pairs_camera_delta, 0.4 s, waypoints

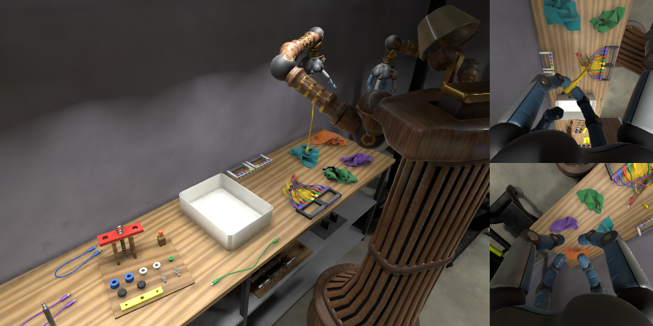R 749 -381 1853, -6 84 54, -78 -37 50, 44, tips 0 -32 178, 31 0 179, 0 31 178, -32 0 179. L 341 -407 1816, -6 84 54, 100 6 1, 163, tips 0 148 155, 15 0 178, 0 -34 132, -14 0 178. Base. Camera 1170, 5 -84 -54

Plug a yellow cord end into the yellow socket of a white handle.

R: position x=-3 y=+0 z=-3 rotation rx=+0.1 ry=+0.1 rz=-0.1 grip=+1 thumb thumb_x=+0 thumb_y=+0 thumb_z=+0 index index_x=+0 index_y=+0 index_z=+0 middle middle_x=+0 middle_y=+0 middle_z=+0 ring ring_x=+0 ring_y=+0 ring_z=+0 | L: position x=-3 y=+1 z=-3 rotation rx=+0.1 ry=+0.1 rz=-0.1 grip=+1 thumb thumb_x=+0 thumb_y=+0 thumb_z=+0 index index_x=-7 index_y=+0 index_z=-4 middle middle_x=+0 middle_y=+1 middle_z=+0 ring ring_x=+8 ring_y=+0 ring_z=-5 | base forward=+0 left=-1 turn_left=+0.0
